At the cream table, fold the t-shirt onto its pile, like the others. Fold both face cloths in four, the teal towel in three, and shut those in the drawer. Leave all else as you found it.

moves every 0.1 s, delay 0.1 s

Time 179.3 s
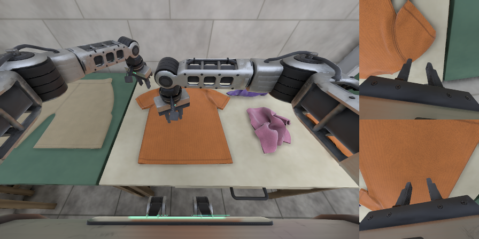C552 R492598321503600506405505469039e561539307 L452600383503597525407493537037e424536304 E500552

R472504464495514503500 L489504492495488495500
R472505466496512502500 L488505493495487497497
R471509467498510501500 L489508492495488498500
R470515468499509501500 L488512492495488500500
R468520469500508501500 L488516493495488501500
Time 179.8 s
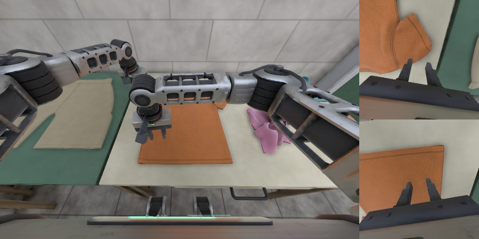C552 R476603303501600500401501490036e548546306 L446604379503599517401501515034e421538303 E500552

R468522471500508500500e466513491 L489517494495489501500
R473519476500506500500e470510491 L491515495496491501500
R480514483500504500500e480506493 L494511496498493500500
R490507491500503501500e490504496 L498505498499496500500
hold
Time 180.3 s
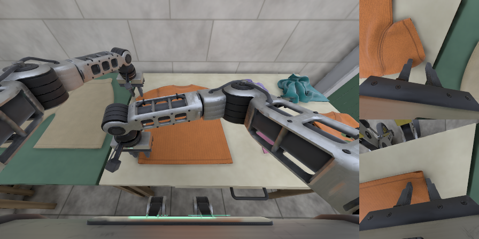C552 R464611291501600500400501500036e535550301 L442610376500599511400500500034e423541303 E500552

L500500500
hold
hold
R500500500
R500503498 L500503498
R501509495 L500509495
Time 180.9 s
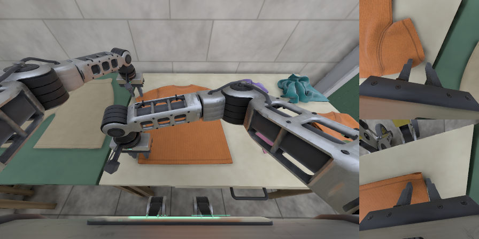C552 R464611291500600500400500501036e535551301 L442610376500599511400500500034e422541302 E500552

R502510494 L500511495
hold
L501501500
hold
R500500500
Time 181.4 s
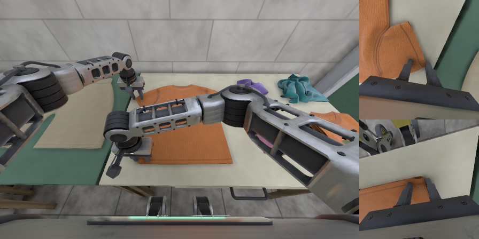C552 R465614290500600500400500501036e536552301 L442614375500599511400500500034e421542302 E500552

L500500500
R500501500 L500501500
R500502500 L500502500
R500503500 L500502500
R500503500 L500502500
R500503500 L500502500
R500504500 L500502500
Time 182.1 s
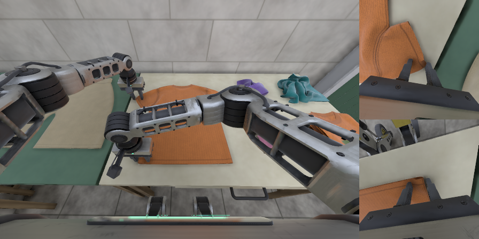C552 R465615290500600500400500501036e536553301 L442614375500599511400500500034e422543302 E500552

L500503500
R500503500 L500504501
hold
R500503500500500500500 L500504500
hold
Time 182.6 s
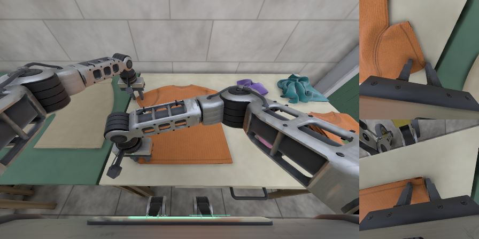C552 R465615290500600500400500500036e535553301 L442615375500599511400500500034e422543302 E500552

R500503500500500500494 L500504500500500500493
hold
L500504500500500501490
hold
L498505499499500501509
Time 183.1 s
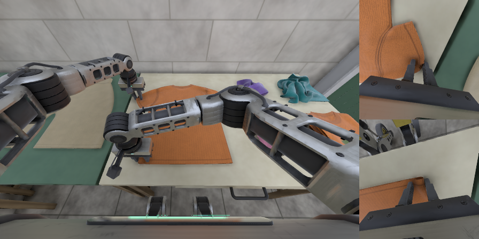C552 R465615290501600501400501500030e535553301 L443615376500599511400500500020e422543302 E500552

hold
L499504499500500500500
hold
R499503500500500501493 L500505500500500500495
hold
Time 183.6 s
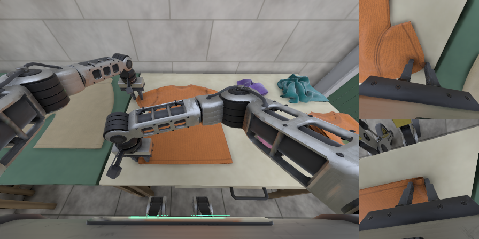C552 R465615290501600501400501500024e535553301 L442615376501599511400501500024e422543302 E500552

hold
hold
R499503500500500500497 L499505499499500501496
hold
hold
hold
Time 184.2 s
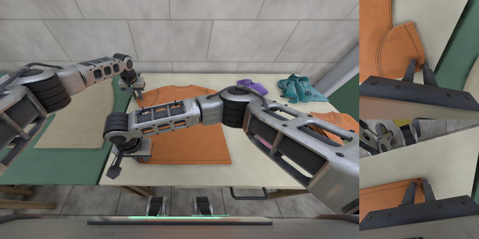C552 R465615290501600501400501500021e535553301 L442615376500599511400500500021e422543302 E500552

R499502501499500501495 L498504499500500500495
hold
L498505500
R500503500
R500503500500500500496 L499505499499500501496
